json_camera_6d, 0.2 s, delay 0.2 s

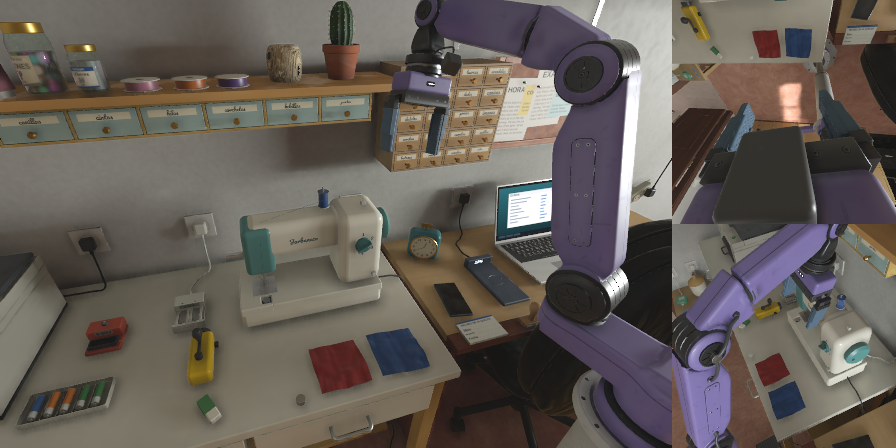R 141 -146 611, -10 94 32, 91 -4 41, 94. Camera 699, 0 -85 -53
{"arm": {"position": [0.141, -0.146, 0.611], "rotation": [-0.401, -0.332, 0.854, 0.910, -0.040, 0.412], "gripper": 0.094}}

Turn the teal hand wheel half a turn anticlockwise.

{"arm": {"position": [0.150, -0.135, 0.652], "rotation": [-0.241, -0.188, 0.952, 0.942, 0.193, 0.276], "gripper": 0.094}}
